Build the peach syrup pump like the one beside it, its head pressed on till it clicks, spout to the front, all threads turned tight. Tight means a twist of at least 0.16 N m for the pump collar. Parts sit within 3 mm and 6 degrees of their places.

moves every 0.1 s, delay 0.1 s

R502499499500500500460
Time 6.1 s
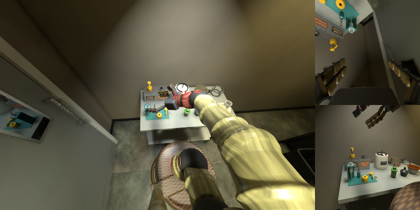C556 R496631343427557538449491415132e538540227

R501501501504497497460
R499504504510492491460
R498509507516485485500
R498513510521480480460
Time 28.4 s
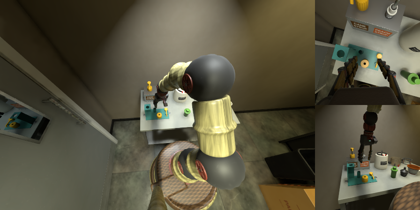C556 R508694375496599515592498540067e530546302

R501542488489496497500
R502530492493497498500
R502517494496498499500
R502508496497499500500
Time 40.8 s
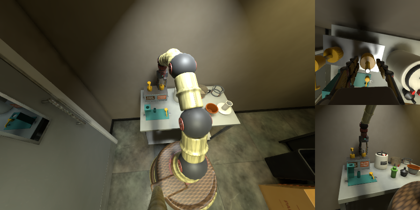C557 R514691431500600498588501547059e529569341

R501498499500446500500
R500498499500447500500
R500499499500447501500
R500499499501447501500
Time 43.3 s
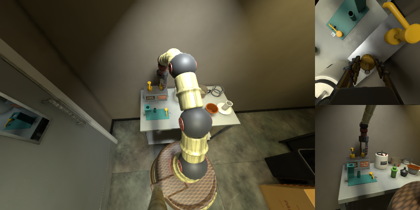C557 R514691431500600499436501577048e530569341

R503499498500554499500
R503499498500554499500
R503499497500554499500
R503499497499554499500
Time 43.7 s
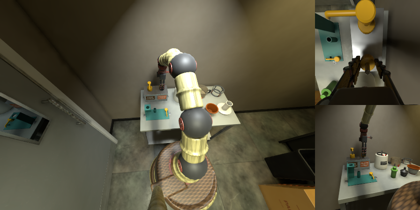C557 R514691431500600499512501599048e530569340

R503499497499554500500
R503499496499554500500
R503499496499554499500
R502499496499554499500
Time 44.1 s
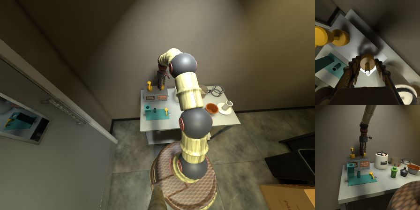C557 R514691431500600499580501560048e530569340

R502499496499554499500
R502499495499554499500
R501499495499554500500
R501499496499554500500
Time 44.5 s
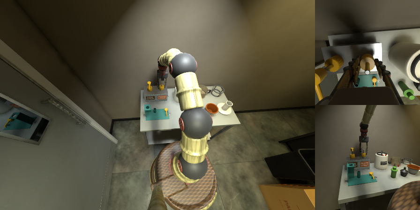C557 R514691431500600500599500483048e530568340

R501499496499554500500
R500499496499554500500
R500499496499554500500
R500499496499554500500
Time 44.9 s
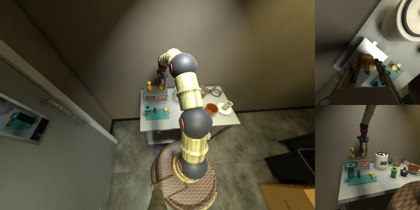C557 R514691431500600500556500417048e529569340

R500499496499554500500
R500499497499554500500
R500499497499554500500
R500499497499554500500
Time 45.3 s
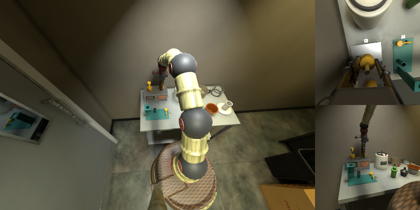C557 R514691431500600499478500402048e529569340

R500499498499554500500
R500499498499552500511
R500499498499544500500
R500499498499533500500
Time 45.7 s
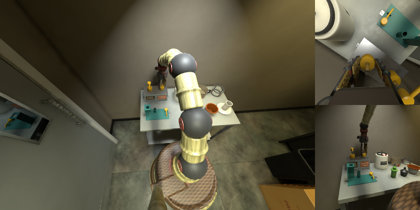C557 R514692431500600499417500444049e529569341

R500499498500518500500
R500498499500503500500
R500498499500488500500
R500498500500475501500
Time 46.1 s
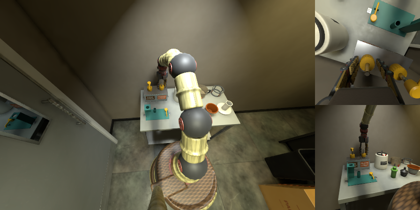C557 R514692431501600499413500451059e529569341

R500498499500461501500
R501498499500451500500
R501498499500447500500
R500499499500447500500
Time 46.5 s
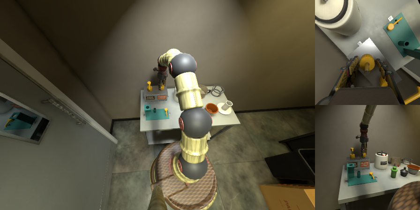C557 R514692431500600499464499407059e529569341

R500499499500447501500
R500498499500446501500
R501498499500446500500
R501498498500447500500
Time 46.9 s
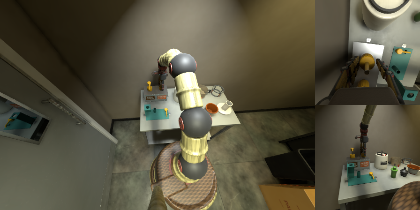C557 R514692431500600498543498410059e529569341

R500498498500447501500
R500498499500447501500
R501499499500447500500
R501499499500446500500
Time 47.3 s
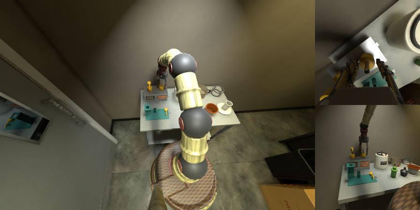C557 R514692431500600498595499468059e529569341

R500498499500446500500
R500498499500447501500
R500498499500447501500
R501498499500447500500
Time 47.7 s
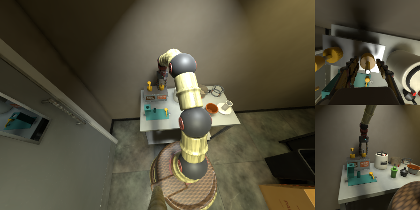C557 R514692431500600498588501547059e529569341

R501498499501447500500
R500499499500447501500
R500499499500446501500
R501498499500446500500
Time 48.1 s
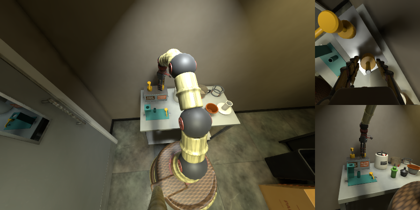C557 R514692431500600498526502596059e529569341

R501498499500447500500
R500498499500447501500
R500498499500447501500
R500498498501447500500
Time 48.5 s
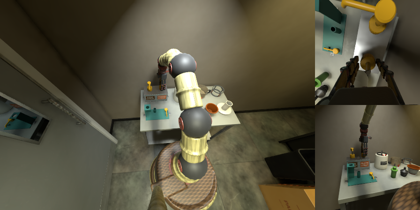C557 R514692431500600498449502586059e529569341

R500498498501446500500
R500498499500448501485
R501498500500457501500
R501499499500468500500
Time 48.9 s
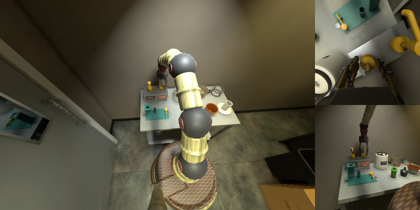C557 R514692431500600499404501528059e529569341

R501499498500482500500
R500498499
R500498499
hold
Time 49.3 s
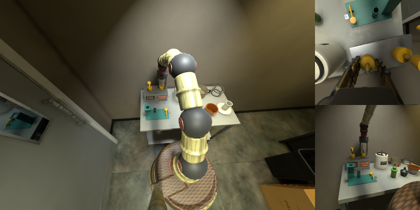C557 R514692431500600498401500512049e529569341

hold
R501498499500500500495
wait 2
R501498499500513500500
R501498499500527500500
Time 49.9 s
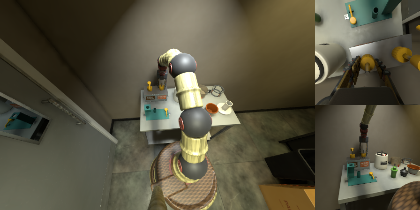C557 R514692431500600498401500514048e529569341

R502498499500539499500
R502498499500548499500
R502498499500553499500
R502498498500554499500
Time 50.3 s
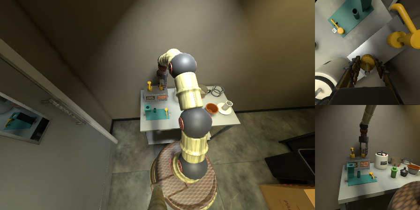C557 R514692431500600499428501570048e530569341

R503498498500554499500
R503498498499554499500
R503498497499554499500
R503498497499554499500
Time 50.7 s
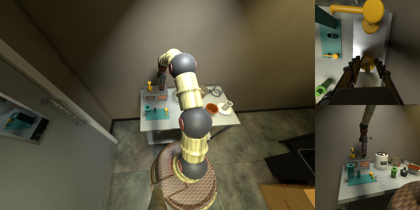C557 R514692431500600499502501600048e530569340

R503498497499554499500
R503498496499554499500
R503498496499554500500
R502498496499554500500
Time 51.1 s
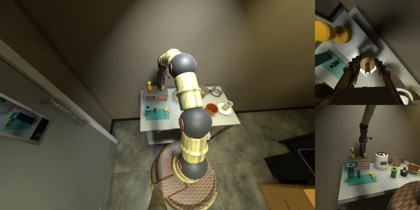C557 R514692431500600500574500568048e530569340

R502498495499554500500
R502498495498554500500
R501498495498554500500
R501498495499554500500
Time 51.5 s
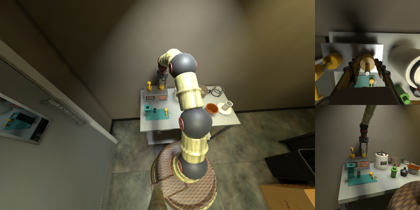C557 R514692431500600500600500493048e529569340

R501498495499554500500
R500498496499554500500
R500498496499554500500
R500498496499554500500
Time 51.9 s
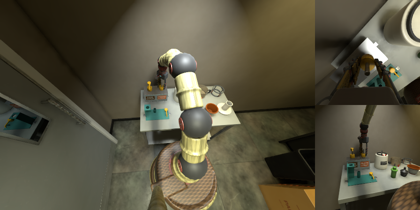C557 R514692431501600500563499423048e529569340

R500498496499554500500
R500498497499554500500
R499498497499554500500
R499498497499554500500
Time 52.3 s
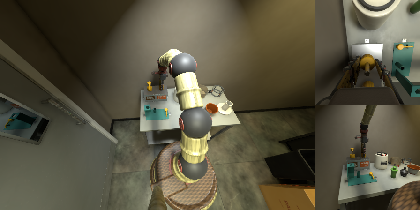C557 R514692431501600499477499403048e529569341

R500498498499554500500
R500498498500552500511
R500498498500543500500
R500498498499532500500
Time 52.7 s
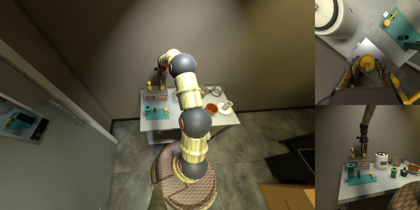C557 R514693431500600499421500439048e529569341

R500498498499518500500
R500498499500504500500
R500499500500488500500
R500499499500474500500
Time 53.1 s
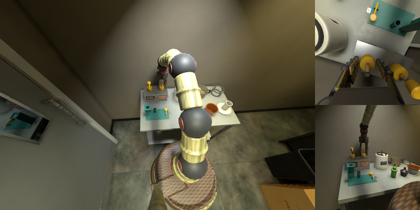C557 R514692431500600499411500455059e529570342

R500499499500461501500
R500498499500451501500
R501498499500447500500
R501498499500447500500
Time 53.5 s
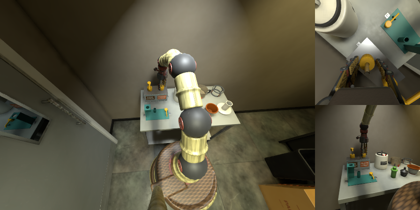C557 R514693431500600498454499411059e529570342

R500498499500447501500
R500498499500447501500
R501498498500447501500
R501498498500446500500
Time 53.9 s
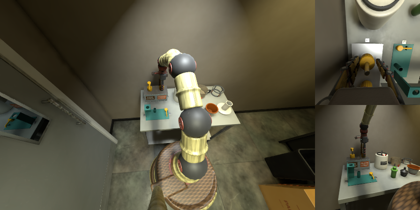C557 R514693431500600498533498405059e529570341

R501498499500446500500
R500499499500447501500
R500499499500447501500
R500498499500447500500
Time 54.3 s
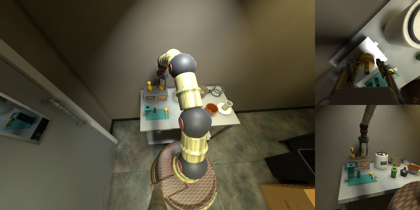C557 R514693431500600498591499459059e529570342

R500498499500447500500
R500498499500446501500
R501499499500446501500
R501498499501447500500
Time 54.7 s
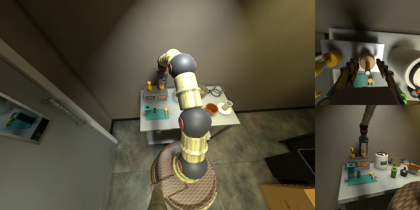C557 R514693431500600498592501538059e529570342

R501498499501447500500
R500498499500447501500
R500498499500447501500
R500499499500446500500
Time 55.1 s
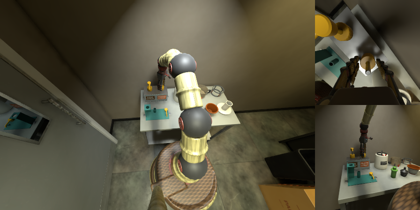C557 R514693431500600498537502593059e529569342

R501499499500446500500
R500498499500447500500
R500498499500447501500
R500498498500447501500
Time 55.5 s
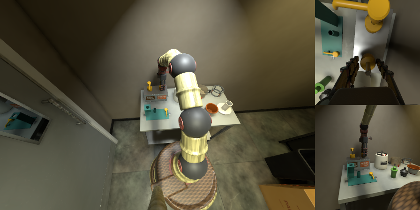C557 R514693431501600498457502590059e529570342

R501498499501447500500
R501498499501448500485
R500498499500456501500
R500498499500468501500
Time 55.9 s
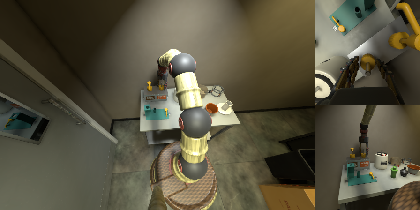C557 R514693431500600499406501534059e529569341

R500498499500483500500
R501499498500494500500
hold
hold
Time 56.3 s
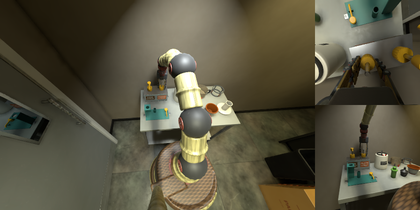C557 R514692431500600499401500512049e529569341

hold
R501499499500501500495
hold
hold
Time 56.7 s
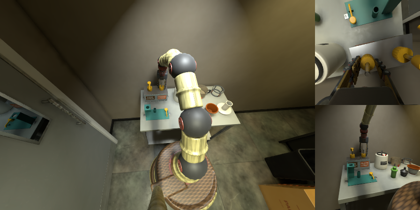C557 R514692431500600499401500512048e529569341

R501499499500513500490
R501499499500527500500
R501499499500540499500
R501499498500549499500
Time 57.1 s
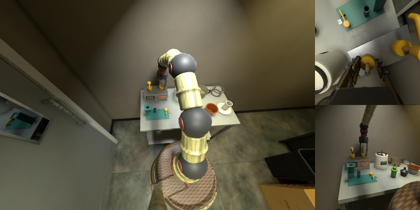C557 R514693431500600499412501547048e529569341

R502499498500553499500
R502499498499554499500
R502499498499554499500
R502499498499554499500
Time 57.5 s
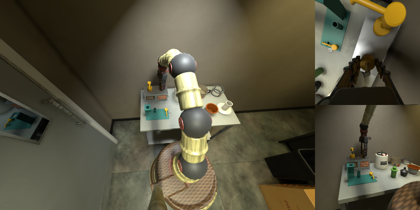C557 R514693431500600499473501596048e530569341

R502499497499555499500
R503499497499555499500
R503499497499554499500
R503499496499554499500
